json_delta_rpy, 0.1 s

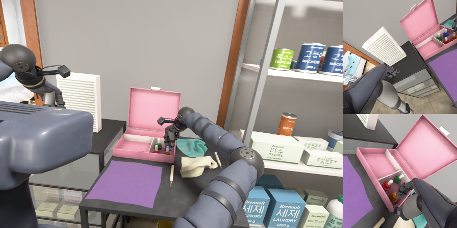R 658 -278 97, 0 0 -100, 95 30 0, 25, tips 15 27 125, 23 67 125, 6 67 126, -10 40 66, -21 39 60. L 482 147 287, 0 0 -100, -100 0 0, 96, tips 15 12 123, 21 -106 124, 4 -106 125, -13 -107 122, -28 -104 102. Base. Camera -154 -187 545, 94 -10 -33, -7 -99 9

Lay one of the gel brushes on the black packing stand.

{"right": {"position": {"x": -6.4, "y": -0.8, "z": -1.7}, "rotation": {"roll": -0.1, "pitch": -0.1, "yaw": 3.9}}}
